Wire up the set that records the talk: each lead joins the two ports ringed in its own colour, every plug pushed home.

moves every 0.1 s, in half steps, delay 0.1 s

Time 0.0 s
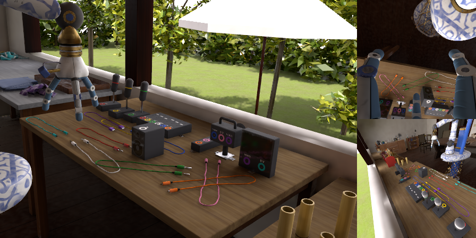C518 R430574489500600500457500590142t500418647i571541647m429541647e355493465

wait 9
R503500501
R513502511t500506500i495497500m505497500
R524506523t500512500i490494500m510494500
R538526537t500511500i490494500m510494500
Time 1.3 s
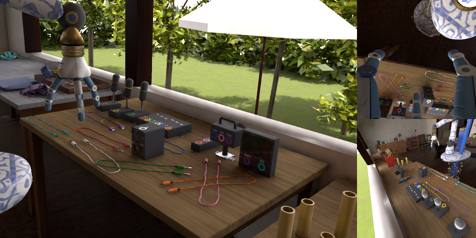C518 R433575492500600500457500590135t500424647i565538647m435538647e358493467

R548550543t500509499i491495499m509495499
R553564549t500506500i491495500m509495500
R554570550t500505500i490495500m510495500
R554572550t500506500i490494500m510494500
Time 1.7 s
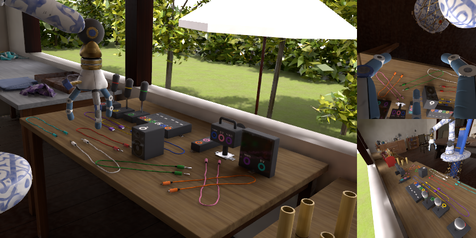C518 R444588502499600500457500590111t500434647i554531647m446531647e374494477

R553574549t500507500i490494500m510494500
R554574550t500508500i490494500m510494500
R554574550t500508500i490494499m510494499
R551568545t500508500i490494495m510494495
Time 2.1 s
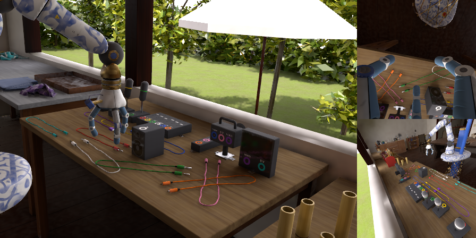C518 R456605513499600500457500590086t500444647i542524647m458524647e391501487

R544560540t500508500i490494491m510494491
R532544530t500508500i489494487m511494487
R522528520t500510496i490494490m510494490
R510514510t500512492i490494495m510494495
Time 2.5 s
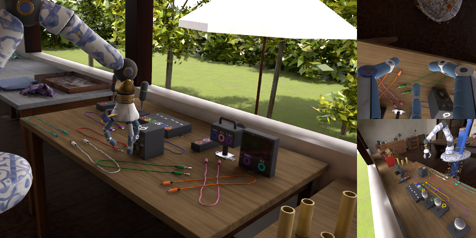C518 R463615520499600500457500590057t500454646i528516634m472516634e401508494

Rt500512489i491495498m509495498
R500500500t500512490i495497500m505497500
Rt500510494i496498500m504498500
Rt500508497
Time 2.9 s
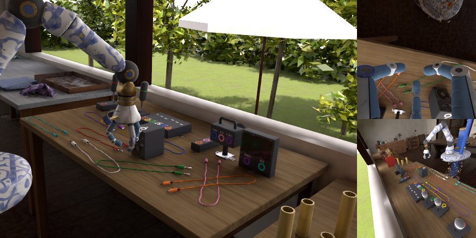C518 R464616521500600500457500590035t500470634i520512633m480512633e402508494

Rt500506499
Rt500505499
Rt500504500 B502500501
Rt500503500 B506501504
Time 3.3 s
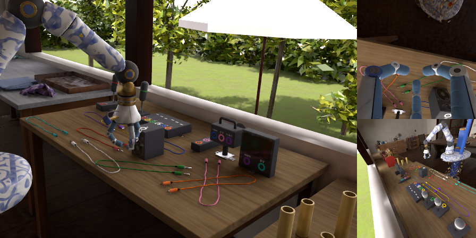C518 R464616521500600500457500590028t500477633i519511633m481511633e402508494

B512502508
B518504511
B523505515
B528506518
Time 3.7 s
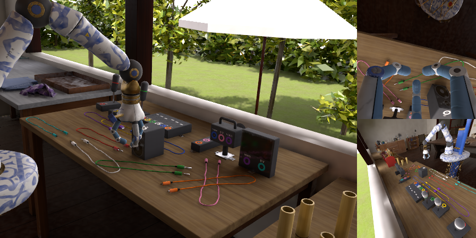C518 R468616530500600500454500589027t500478633i519511633m481511633e407508500

B533506521
B537507524
B539508526
B541509526
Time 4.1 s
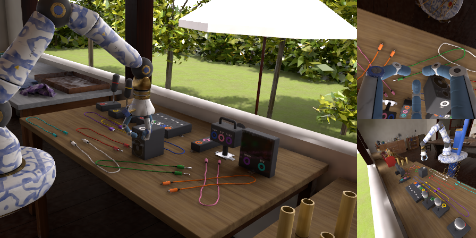C518 R476616548500600500448500585027t500478633i519511633m481511633e417508515

B543509527
B544509528
B543509528
B542509527
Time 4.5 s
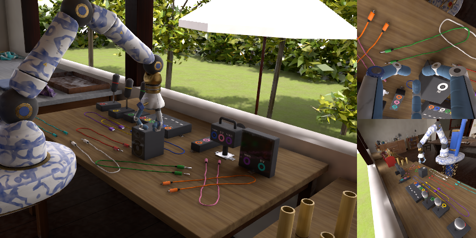C518 R484616571500600500441500581027t500478633i519511633m481511633e428508533

B540508526
B538508524
B534507522
B530506519
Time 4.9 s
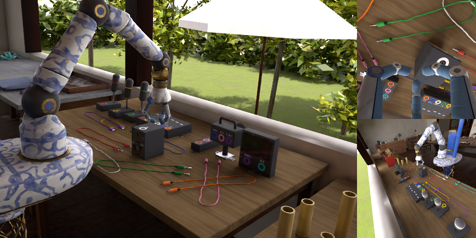C518 R489616592500600500435500576027t500478633i519511633m481511633e436508549

B526505517
B520504513
B514503510
B509502506
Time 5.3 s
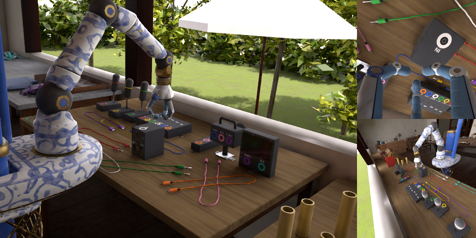C518 R491616604500600500432500573027t500478633i519511633m481511633e440508559

hold
hold
hold
hold
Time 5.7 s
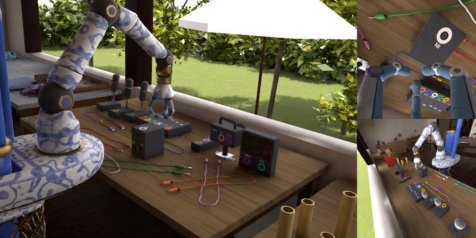C518 R491616605500600500431500573027t500478633i519511633m481511633e440508560

hold
hold
R511492492500502500500
R526486484502506499500
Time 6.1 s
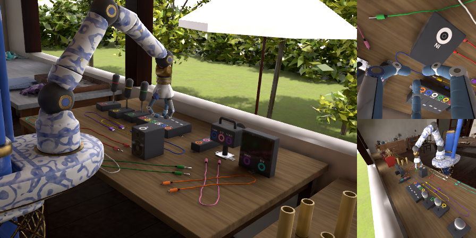C518 R492615604500600500432500573027t500478633i519511633m481511633e440508560

R534494479504516500500
R539504475507526501500
R542512473512536501500
R545518469513544500500
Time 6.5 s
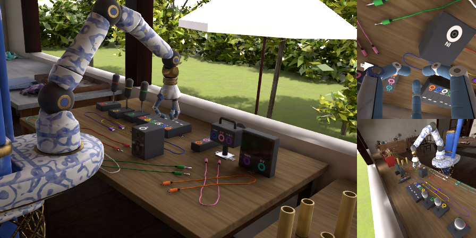C518 R500615600500600506447495585027t500478633i519511633m481511633e444509557

R547520468515552503500
R546522471518556504500
R544520472519556506500
R541520471520556507500
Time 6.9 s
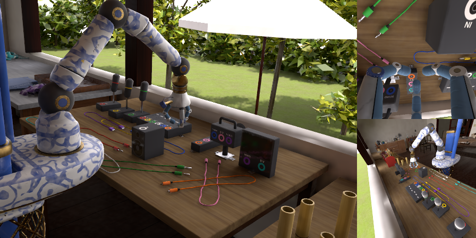C518 R510620594501598518486482597027t500478633i519511633m481511633e450511554

R542520473518556508500
R540520474517556511500
R540522474519556515500
R539522472522556515500
